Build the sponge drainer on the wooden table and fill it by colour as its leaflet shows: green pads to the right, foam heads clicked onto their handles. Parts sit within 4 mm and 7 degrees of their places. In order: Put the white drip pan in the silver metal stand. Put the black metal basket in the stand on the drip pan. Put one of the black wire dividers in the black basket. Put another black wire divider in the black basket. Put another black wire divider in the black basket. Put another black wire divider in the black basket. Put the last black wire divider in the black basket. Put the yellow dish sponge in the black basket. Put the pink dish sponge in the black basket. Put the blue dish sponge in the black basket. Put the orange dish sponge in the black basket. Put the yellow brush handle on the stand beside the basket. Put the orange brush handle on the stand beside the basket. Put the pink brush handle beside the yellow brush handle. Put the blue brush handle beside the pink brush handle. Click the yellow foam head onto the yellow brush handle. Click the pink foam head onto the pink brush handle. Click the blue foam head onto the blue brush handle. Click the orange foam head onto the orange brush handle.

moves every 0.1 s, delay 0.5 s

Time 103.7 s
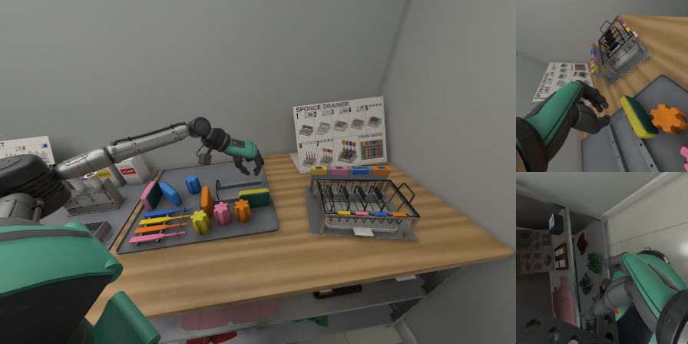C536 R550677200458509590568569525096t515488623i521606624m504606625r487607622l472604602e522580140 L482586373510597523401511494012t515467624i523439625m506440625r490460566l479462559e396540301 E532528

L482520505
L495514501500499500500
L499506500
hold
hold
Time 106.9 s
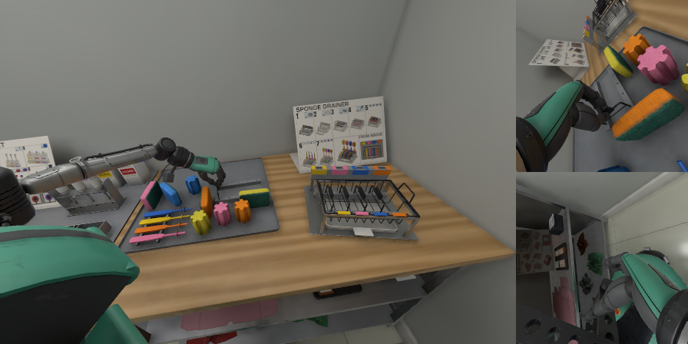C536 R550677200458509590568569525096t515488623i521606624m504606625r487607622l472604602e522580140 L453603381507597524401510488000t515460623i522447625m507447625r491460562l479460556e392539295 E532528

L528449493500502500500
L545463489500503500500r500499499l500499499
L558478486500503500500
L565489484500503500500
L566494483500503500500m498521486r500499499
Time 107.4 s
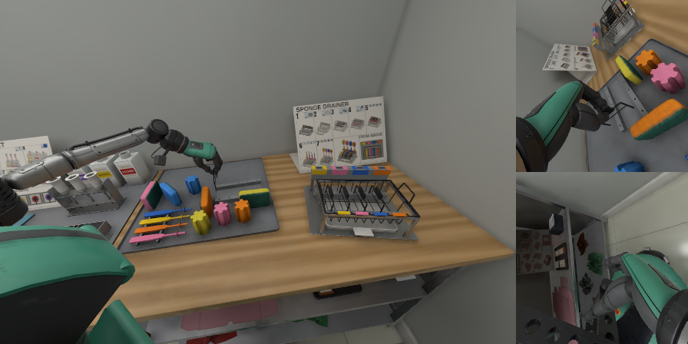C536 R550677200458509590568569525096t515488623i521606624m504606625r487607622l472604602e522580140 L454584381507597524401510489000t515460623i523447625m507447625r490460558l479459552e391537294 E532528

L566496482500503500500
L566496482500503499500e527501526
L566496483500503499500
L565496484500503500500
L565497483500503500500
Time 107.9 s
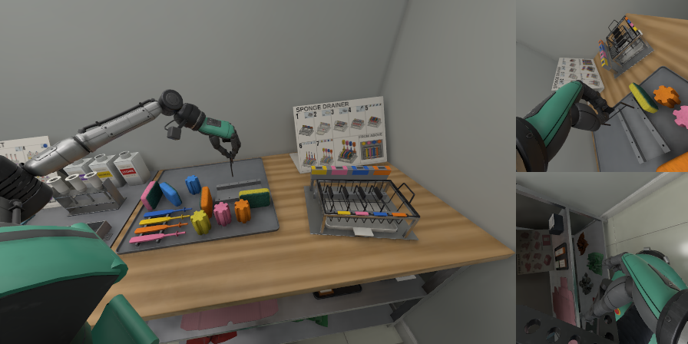C536 R550677200458509590568569525096t515488623i521606624m504606625r487607622l472604602e522580140 L479570374508597523401509493000t515460623i523447625m507447625r490459557l478458551e398539303 E532528

L566496483501503500500
L566496483501503499500e546497522
L565496483500503499500e549495519
L565496483500503499500e550495515
L565496483
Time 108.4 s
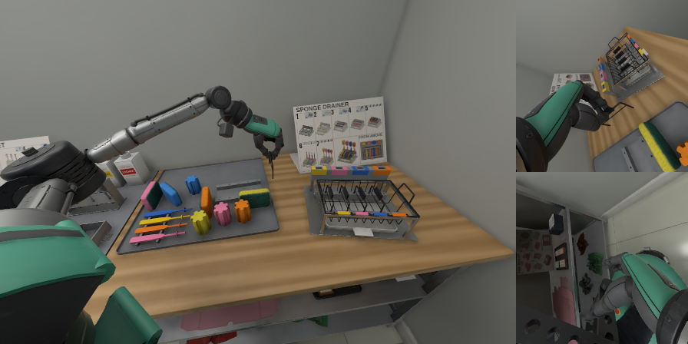C536 R550677200458509590568569525096t515488623i521606624m504606625r487607622l472604602e522580140 L513568365508597522400509498000t515460623i523447625m506447625r490458556l478458551e415540317 E532528

L565496483501503500500
L565496483501503500500
L566497483501503499500
L565500484500503499500e561494493
L563509484501503499500e558497488
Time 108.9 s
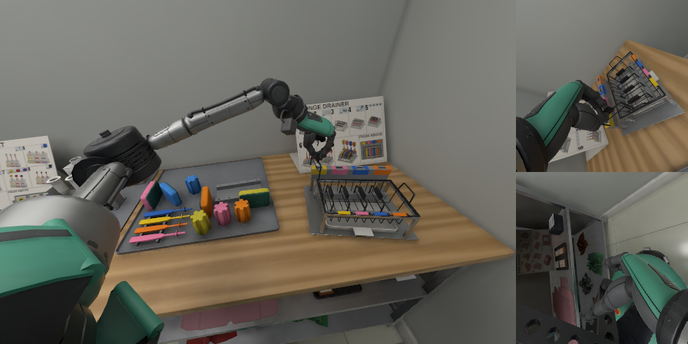C536 R550677200458509590568569525096t515488623i521606624m504606625r487607622l472604602e522580140 L546566357510597522401509504000t515460623i523447625m506447625r490458556l478458551e441538326 E532528

L558520486501503499500e553503484
L544535489
L527546494
L512543498501501500500
L504532501
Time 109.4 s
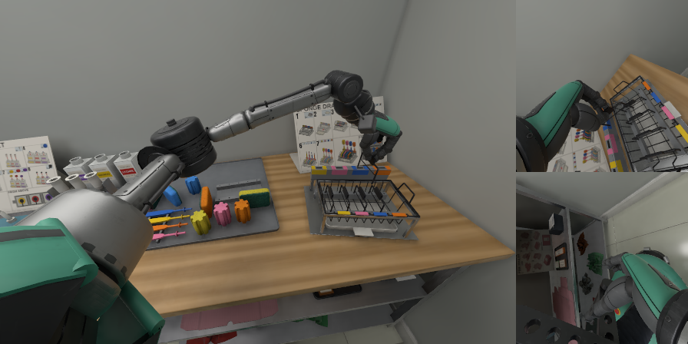C536 R550677200458509590568569525096t515488623i521606624m504606625r487607622l472604602e522580140 L579565348510597521401509509000t515460623i523447625m506447625r490458556l478458551e472536325 E532528

L500517501
L499507500500500499500
hold
hold
L499503501499503498500
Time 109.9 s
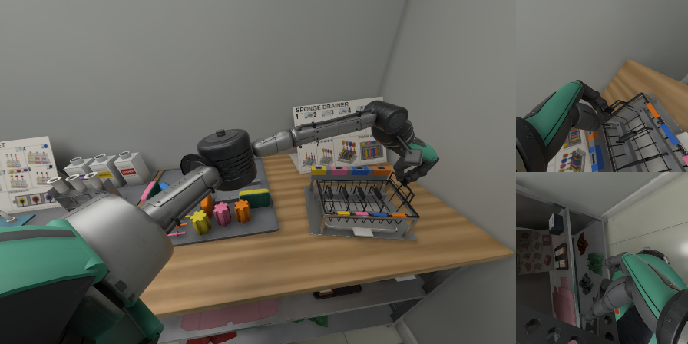C536 R550677200458509590568569525096t515488623i521606624m504606625r487607622l472604602e522580140 L595583343511597522401509512000t515460623i523447625m506447625r490458556l478458551e484544320 E532528

L498506501499505497500
L498507501
L499504500t505461476m499521487r500499499
L500502499
L500503499
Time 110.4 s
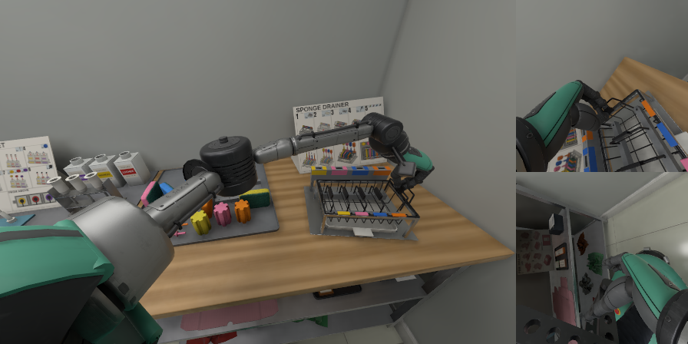C536 R550677200458509590568569525096t515488623i521606624m504606625r487607622l472604602e522580141 L595586344512597522401510512000t515460623i523447625m506447625r490458556l478458551e484546320 E532528

L500504500
L500505500
hold
hold
hold
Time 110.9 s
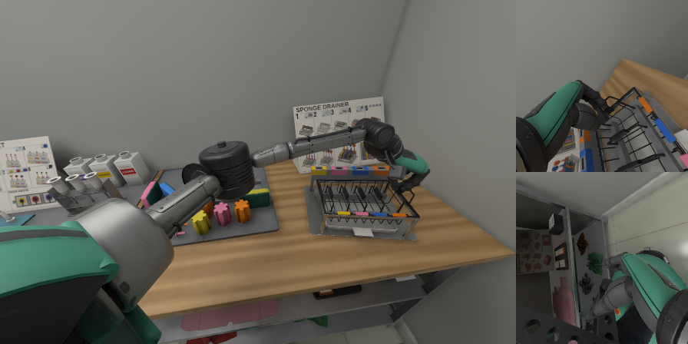C536 R550677200458509590568569525096t515488623i521606624m504606625r487607622l472604602e522580141 L595589344515597520402512516000t515460623i523447625m506447625r490457556l478458551e483548320 E532528

L499503500500500497500
L497507501499500495500
L497510501499500495500
L498508501
L500505499
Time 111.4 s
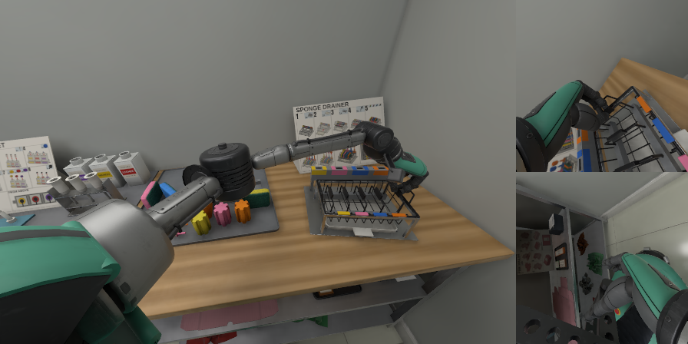C536 R550677200458509590568569525096t515488623i521606624m504606625r487607622l472604602e522580141 L595590344515597520402512516000t515460623i523447625m506447625r490457556l478458551e483548320 E532528

hold
hold
hold
Lt500497497i500501500m500501500l501500500
Lt499516499i500501500
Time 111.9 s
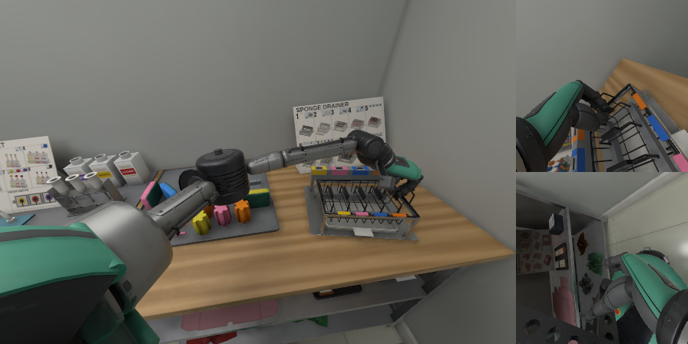C536 R550677200458509590568569525096t515488623i521606624m504606625r487607622l472604602e522580140 L594594344521596520403518516000t515460623i523447625m506447625r490457556l478458551e480552321 E532528

Lt500516498i500501500
Lt500516498
Lt500504501m500499500
Lt499496502m500499500
Lt500492502
Lm500501500
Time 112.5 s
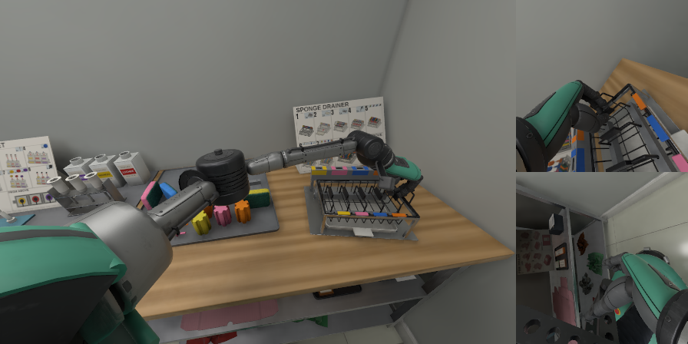C536 R550677200458509590568569525096t515488623i521606624m504606625r487607622l472604602e522580141 L595594344521596520403518516006t515468622i523447625m506447625r490457556l479458551e480552321 E532528

Lt500496500m500501500
hold
Lm500500499
hold
hold
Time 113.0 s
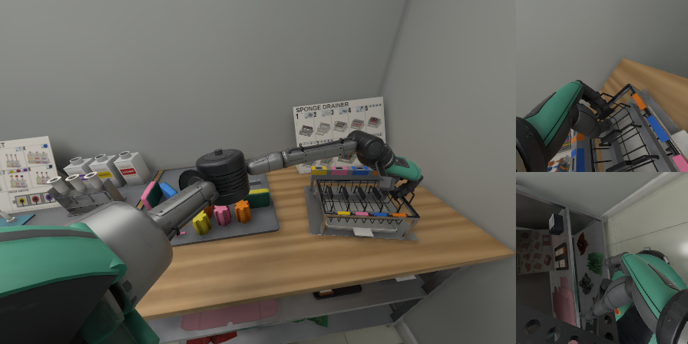C536 R550677200458509590568569525096t515488623i521606624m504606625r487607622l472604602e522580141 L595594344521596520403518516010t515472623i523447625m506447625r490457556l479458551e480552321 E532528

L500498500
L500496500
L500489500
L499484500i500500499e500489503
L499482500
L499486500
L500491500t500501501m500500501
hold
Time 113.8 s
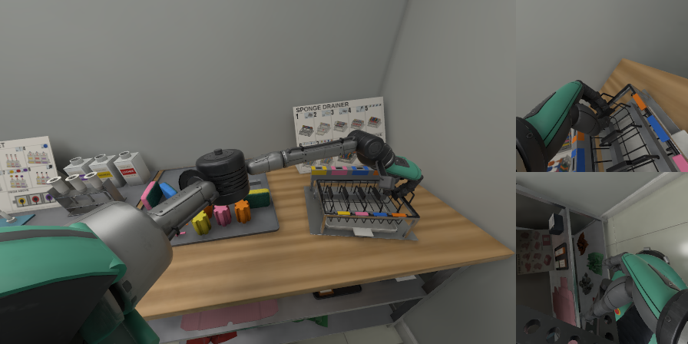C536 R550677200458509590568569525096t515488623i521606624m504606625r487607622l472604602e522580140 L595593344521596519403518516007t514469623i523447625m506447625r490457556l479458551e479551321 E532528

Lt500501501
Lt500501500
hold
L498494500500502500500t501500500i500490501m501489500r500503510l501502508
L493484501501504501500t501505500i500484501m501484500
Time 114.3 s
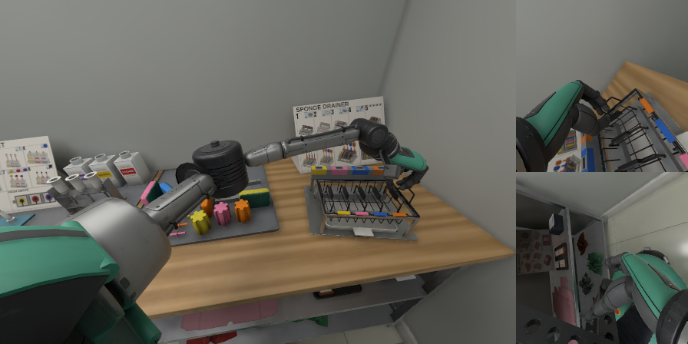C536 R550677200458509590568569525096t515488623i521606624m504606625r487607622l472604602e522580140 L594586344521596520403518516008t514470624i523447625m506447625r490457556l479458551e479548322 E532528

L478480505501509501500t501511500i500480501m500480500
L458486509502515501500t500512500i500485500m500485500
L441495513502520501500
L434499514502522502500e452507509
L432501514502523503500l500501501e455505505
L431501514503524503500e459504502
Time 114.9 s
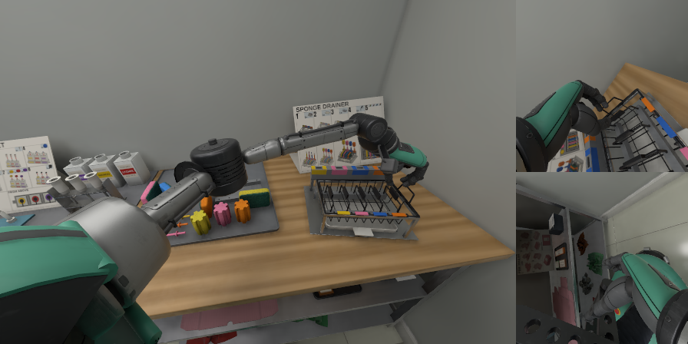C536 R549677200458509590568569525096t515488623i521606624m504606625r487607622l472604602e522580140 L591581344521596519404517522029t515475624i523432626m506432626r490460565l479460559e476546323 E532528

L431501513502524502500e463503500
L431501513502524502500e467501499
L432501514502524503500e471499498
L432502514502524503500e475498498
L432501514502524503500e478497497
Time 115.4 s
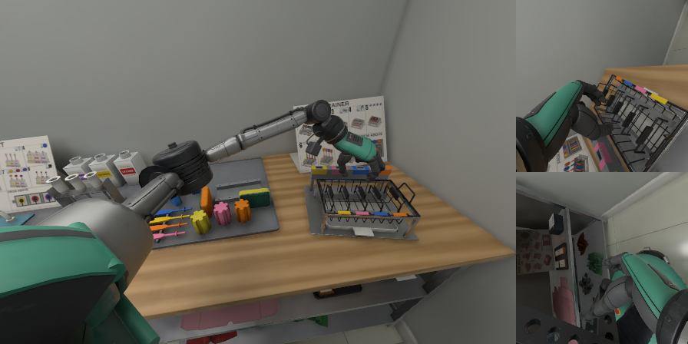C536 R550677200458509590568569525096t515488623i521606624m504606625r487607622l472604602e522580140 L559580351525595516418512556045t515484624i523423625m506423625r490460566l479461560e454550326 E532528

L431501514502524503500e479495496
L432501514503524503500e482494496
L432503513503524503500e483495496
L438511512502522503500e486497496
L448525510502520503500
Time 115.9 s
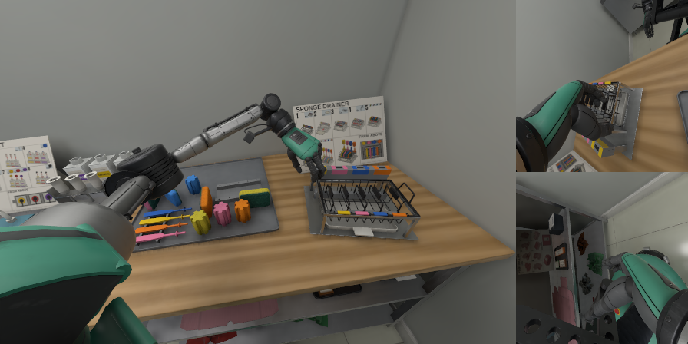C536 R550677200458509590568569525096t515488623i521606624m504606625r487607622l472604602e522580140 L525580357528596510447507585045t515484624i523423625m506423625r490460566l479461560e438549325 E532528

L464533507501515502500
L482533504501509502500
L494524501
L499511500
hold
